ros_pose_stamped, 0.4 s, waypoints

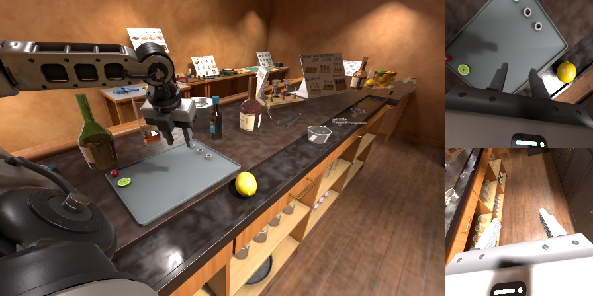R 529 -232 247, 84 12 -53, 14 -99 0, 76. L 324 483 139, 27 21 -94, 60 -80 -1, 42. Base. Head 48 30. Camera 99 67 383, 58 64 -50, 74 -67 0
right_pose: {position: {x: 0.5287, y: -0.2321, z: 0.2475}, orientation: {x: -0.872, y: -0.060, z: -0.484, w: 0.033}}
right_gripper: {position: 0.0764}
left_pose: {position: {x: 0.3240, y: 0.4835, z: 0.1394}, orientation: {x: -0.934, y: -0.310, z: -0.165, w: 0.058}}
left_gripper: {position: 0.0421}
base: {forward: 0.0000, left: 0.0000, turn_left: 0.000}
head: {pan: 0.837, tilt: 0.523}

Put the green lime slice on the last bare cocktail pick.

right_pose: {position: {x: 0.5299, y: -0.2322, z: 0.2467}, orientation: {x: -0.873, y: -0.060, z: -0.484, w: 0.033}}
left_pose: {position: {x: 0.3251, y: 0.4833, z: 0.1390}, orientation: {x: -0.935, y: -0.310, z: -0.164, w: 0.058}}
base: {forward: -0.0720, left: 0.0000, turn_left: 0.001}
head: {pan: 0.834, tilt: 0.523}
